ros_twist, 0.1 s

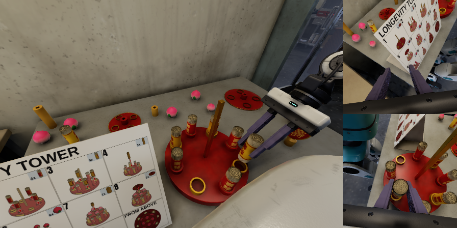R 221 -354 157, 11 57 -81, 98 -18 0, 35. L 326 360 228, 29 -50 -82, -86 -50 0, 52. Base. Head -32 42. Camera 141 -44 494, 63 -39 -67, -53 -85 0

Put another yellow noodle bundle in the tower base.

right_twist: {linear: {x: -0.011, y: -0.002, z: -0.082}, angular: {x: 0.00, y: 0.00, z: 0.00}}
right_gripper: {position: 0.025}
left_twist: {linear: {x: 0.000, y: 0.000, z: 0.000}, angular: {x: 0.00, y: 0.00, z: 0.00}}
left_gripper: {position: 0.052}
cmd_vel: {linear: {x: 0.000, y: 0.000}, angular: {z: 0.00}}
head: {pan: 0.00, tilt: 0.00}
